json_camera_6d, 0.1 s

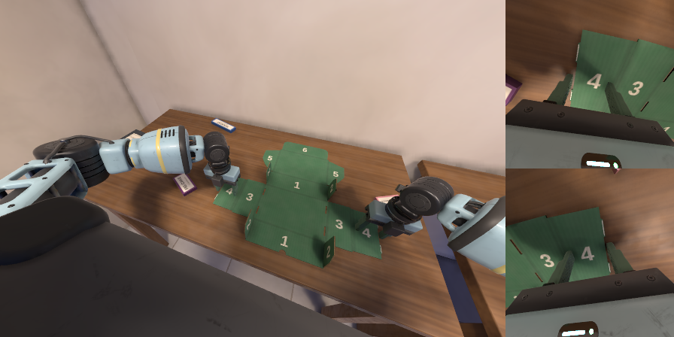R 373 196 534, -6 65 76, 94 29 -18, 61. L -98 81 639, 4 68 73, 94 22 -26, 61. Base. Head 20 48. Camera 542, 0 -67 -74
{"right": {"position": [0.373, 0.196, 0.534], "rotation": [0.339, -0.698, 0.631, 0.939, 0.294, -0.179], "gripper": 0.061}, "left": {"position": [-0.098, 0.081, 0.639], "rotation": [0.334, -0.697, 0.634, 0.942, 0.218, -0.256], "gripper": 0.061}, "base": [0.000, 0.000, 0.000], "head": [0.349, 0.836]}

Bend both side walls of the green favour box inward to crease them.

{"right": {"position": [0.363, 0.194, 0.537], "rotation": [0.338, -0.700, 0.629, 0.938, 0.302, -0.168], "gripper": 0.060}, "left": {"position": [-0.087, 0.084, 0.637], "rotation": [0.336, -0.697, 0.633, 0.941, 0.211, -0.266], "gripper": 0.060}, "base": [0.000, 0.000, 0.000], "head": [0.348, 0.836]}
